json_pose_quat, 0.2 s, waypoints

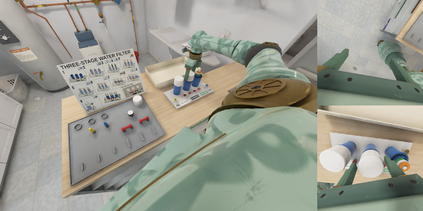R 387 -610 139, -1 1 -100, 11 -99 -2, 74. L 318 466 334, 0 0 -100, 0 -100 0, 110. Base. Head -43 52. Camera 99 -51 575, 44 -42 -79, -69 -73 0
{"right": {"position": [0.387, -0.610, 0.139], "rotation": [0.008, -0.999, -0.053, 0.005], "gripper": 0.074}, "left": {"position": [0.318, 0.466, 0.334], "rotation": [0.000, -1.000, 0.000, 0.000], "gripper": 0.110}, "base": [0.000, 0.000, 0.000], "head": [-0.757, 0.914]}

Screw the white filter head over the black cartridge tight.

{"right": {"position": [0.386, -0.610, 0.138], "rotation": [0.009, -0.959, -0.285, 0.004]}, "head": [-0.755, 0.914]}
